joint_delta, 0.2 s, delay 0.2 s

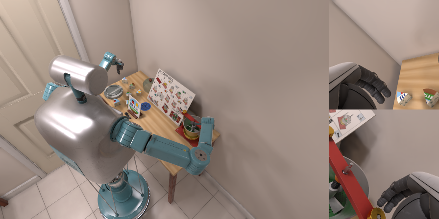R joints 37 73 -50 92 62 -40 19, 488 -458 212, 3 -1 -100, 100 5 2, 41, tips 15 19 124, 24 75 125, 6 75 125. L joints 46 16 -4 74 0 -83 22, 616 371 272, 0 3 -100, -90 -44 -1, 41, tips 15 -19 125, 24 -75 125, 7 -75 126. Torso joints 453. Base. Camera -264 -586 1211, 57 34 -75, 52 -86 0

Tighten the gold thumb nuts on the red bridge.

R533496512534508446498502t500499500i500501500m500501500 L500500500499500501500499t500500500i500500500m500500500 B500500500
